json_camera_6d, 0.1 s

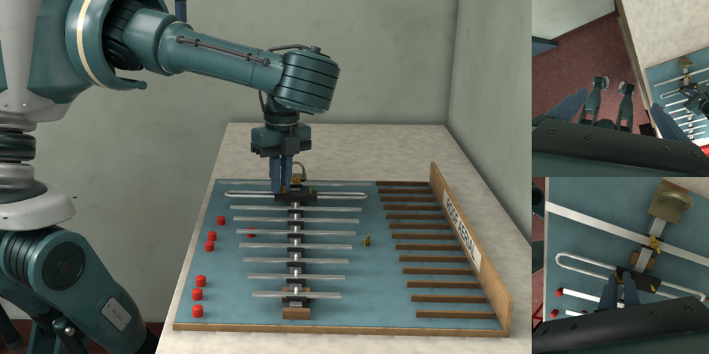R 29 17 1420, -1 94 35, 87 -16 46, 11. L -226 -315 1519, 0 94 34, 82 20 -54, 110. Base. Camera 564, 0 -94 -34
{"right": {"position": [0.029, 0.017, 1.420], "rotation": [-0.487, -0.306, 0.818, 0.873, -0.161, 0.460], "gripper": 0.011}, "left": {"position": [-0.226, -0.315, 1.519], "rotation": [0.574, -0.280, 0.770, 0.819, 0.199, -0.538], "gripper": 0.110}, "base": [0.000, 0.000, 0.000]}

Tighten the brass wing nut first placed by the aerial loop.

{"right": {"position": [0.029, 0.018, 1.420], "rotation": [0.032, -0.348, 0.937, 0.999, 0.018, -0.027], "gripper": 0.000}, "left": {"position": [-0.226, -0.315, 1.519], "rotation": [0.574, -0.280, 0.770, 0.819, 0.199, -0.538], "gripper": 0.110}, "base": [0.000, 0.000, 0.000]}
